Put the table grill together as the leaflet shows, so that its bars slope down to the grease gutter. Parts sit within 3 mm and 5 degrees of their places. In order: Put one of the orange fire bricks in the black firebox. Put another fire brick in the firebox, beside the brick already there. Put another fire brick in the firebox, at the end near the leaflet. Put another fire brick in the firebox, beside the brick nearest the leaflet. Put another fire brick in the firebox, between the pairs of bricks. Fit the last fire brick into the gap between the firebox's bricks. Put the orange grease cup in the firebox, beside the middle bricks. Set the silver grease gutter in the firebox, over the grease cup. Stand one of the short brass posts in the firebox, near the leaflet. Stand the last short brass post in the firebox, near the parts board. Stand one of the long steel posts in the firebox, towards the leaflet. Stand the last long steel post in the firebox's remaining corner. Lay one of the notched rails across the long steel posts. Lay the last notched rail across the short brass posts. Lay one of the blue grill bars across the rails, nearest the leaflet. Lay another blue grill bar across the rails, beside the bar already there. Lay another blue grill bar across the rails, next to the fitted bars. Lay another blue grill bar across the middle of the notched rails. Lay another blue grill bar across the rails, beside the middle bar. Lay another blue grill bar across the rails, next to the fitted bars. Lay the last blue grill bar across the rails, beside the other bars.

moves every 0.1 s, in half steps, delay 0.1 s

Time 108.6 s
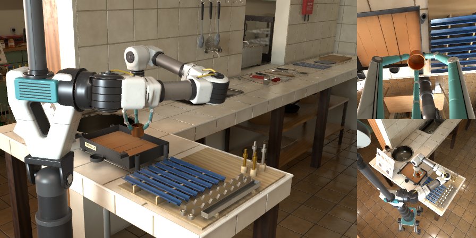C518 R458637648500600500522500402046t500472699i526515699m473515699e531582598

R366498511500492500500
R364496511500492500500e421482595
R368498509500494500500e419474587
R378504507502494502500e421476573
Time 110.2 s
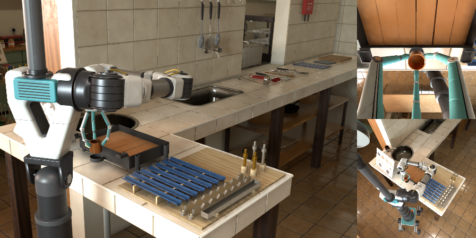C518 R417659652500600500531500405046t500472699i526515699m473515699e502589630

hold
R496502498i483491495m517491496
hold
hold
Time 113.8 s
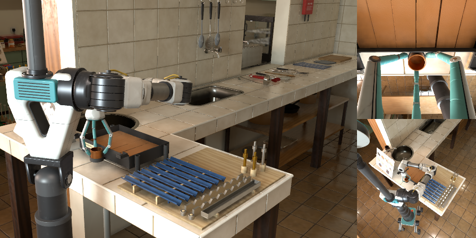C518 R417667653501600499531499405060t500464699i531518699m468519699e501593629

Rt500498500
Rt500499501
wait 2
R498462498
R502428498500498500500
R522400498500496500500
R550402498500492500500t500503500i498499500m502499500
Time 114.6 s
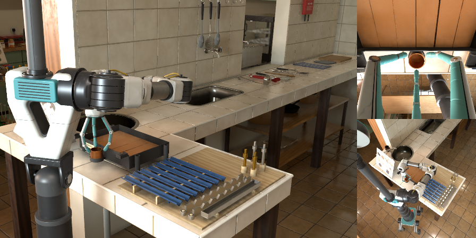C518 R417662653501600499531499405061t500463700i532519699m468519699e502591630

R586428499500492500500i497498500m503498500
R612460501500490500500t500508499i491495499m509495499
R628486499498490500500t500501500i500499500m501500500
R632494501500490498500i501500500m499500500
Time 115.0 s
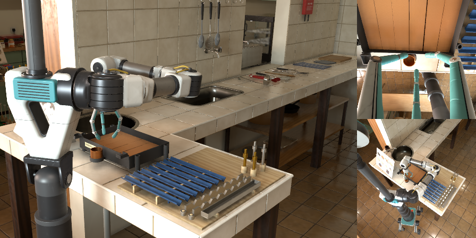C518 R430649653500600500535500406052t500467699i528516699m472516699e512584622

R632498499500490498500e583488399
R632498495500490498500i501501501e577484395
R632498491500490500500
R632498487500490500500
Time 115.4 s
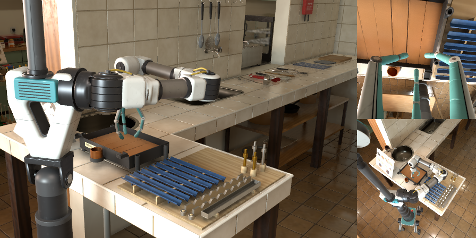C518 R453648653500600500541499409054t500466700i529517699m471516699e527582605

R632498483500488498500
R630498477500488498500
R628498471500488498500
R628496467500490500500
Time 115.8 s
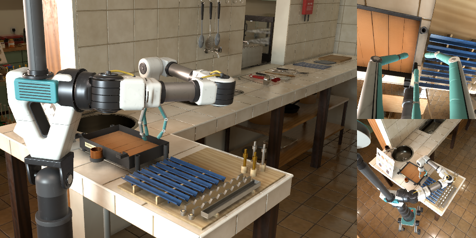C518 R477648650500600500547500412054t500466700i529517700m471516699e537581586

R626496459500490500500
R624496451500488498500
R621498441500488498500
R617498435500488498500
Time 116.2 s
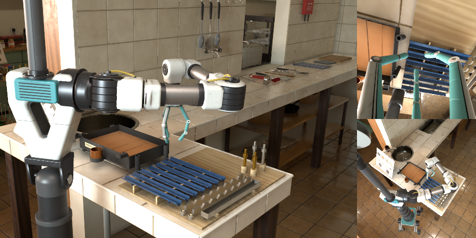C518 R500648644500600500553500415054t500466700i529517700m471516699e542580566

R609498425500488500500
R603498417500488500500
R595498405500488498500
R585496397500490498500
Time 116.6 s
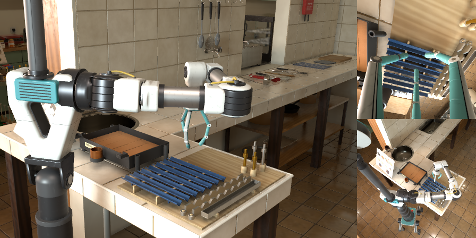C518 R517648633500600500558500419054t500466700i529517700m471516699e543578546

R575496389500490498500
R567496385500490500500e467480374
R563498381500490500500e459482378
R561498381500490500500e453486382
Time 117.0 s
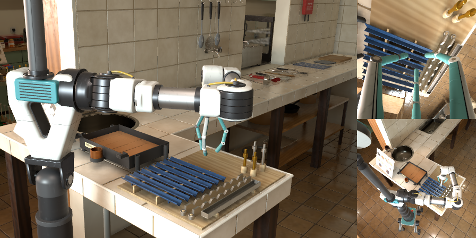C518 R534648613500600500564500423054t500466700i529517700m471516699e539573524

R559498379500490500500e447484386
R559500379498490500500e445486395
R559508381498490500500e445488407
R557524389500488500500e447494419
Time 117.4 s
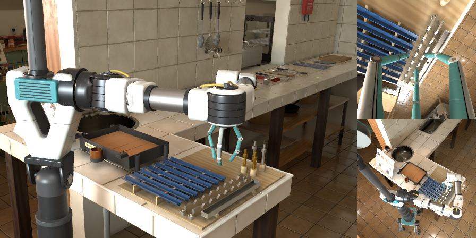C518 R545648592500600501569500427054t500466700i529517700m471516699e530571504

R545556412500490500500
R529584440500490500500
R514590468
R504576488e506510508
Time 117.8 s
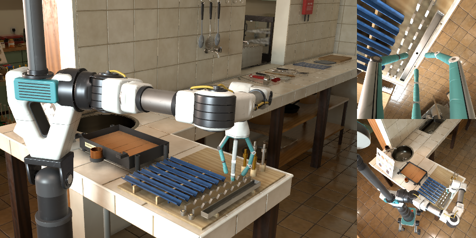C518 R554657575500600501573501432054t500466700i529517700m471516699e522570493

R500546498
R498522500
R496504502
hold
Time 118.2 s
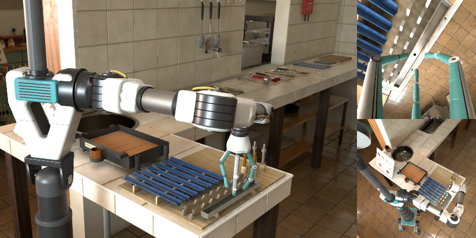C518 R555667574500600500574500433054t500466700i529517700m471516699e523571493

hold
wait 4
R498498502
hold
hold
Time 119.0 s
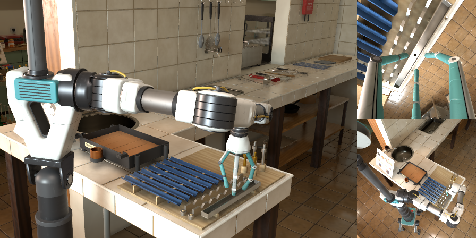C518 R554667574500600500574500433054t500466700i529517700m471516699e523571493

hold
R498516502
R500534502
R500546502
R500542502
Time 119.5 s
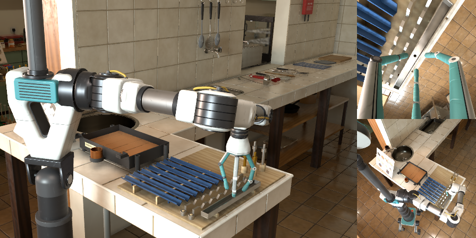C518 R555670574500600500574500433054t500466700i529517700m471516699e524571494

R498528502
hold
hold
Rt500503500i497498500m502499501
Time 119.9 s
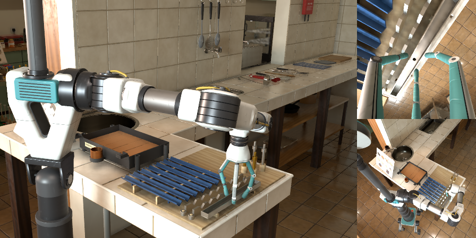C518 R555676575500600500574500433054t500466700i529517700m471516699e525571496

Rt500509500i492495500m507497501
Rt500512500i489494500m510494500
Rt500511500i490494500m511494500
Rt500507498i492494497m508495497
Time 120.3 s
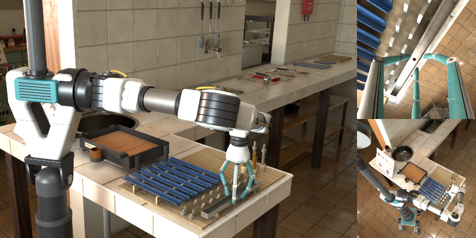C518 R555676575500600500574500433040t500474700i522514700m477514700e525571496

Rt500517493i483487492m518487492
Rt500526489i471481485m529481485
Rt500528490i475481488m524482489
Rt500530490i478481489m521481489
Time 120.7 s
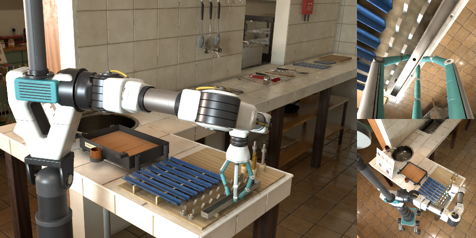C518 R555676574500600500574500433023t500475699i509512696m491512696e525571496

Ri482481491m517482491
Rm517481491
hold
hold
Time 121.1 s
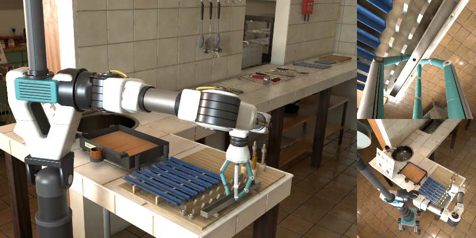C518 R555676575500600500574500433021t500475699i504512695m495512695e525571496

R498470500500502500500e496504494
R498440500500506500500e492502490
R494404504500510500500e490496488
R488384514498514500500e496492496
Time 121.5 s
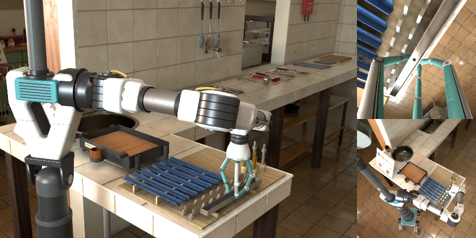C518 R555672575500600500573500432021t500475699i504512695m495512695e524571495

R476382536498520502500e508496510
R463396560498524502500
R447426586498528502500
R437456603496530502500
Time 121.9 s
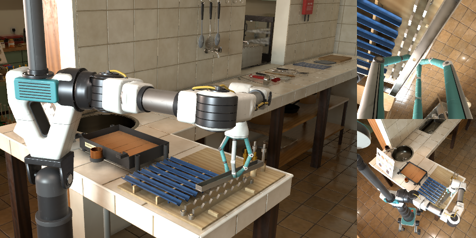C518 R552653579499600500566500424021t500475699i504512695m495512695e524570495

R431480613496532502500i484480490
R427490615496530502500
R425496613498530502500
R421496611498532502500
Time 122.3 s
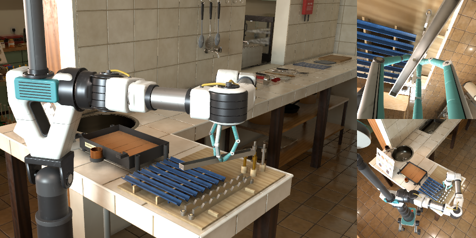C518 R541648598498600498551499414021t500475699i504512695m495512695e534571511

R417496609498532502500
R413496605498534502500
R409496601498534502500
R405496595498534502500
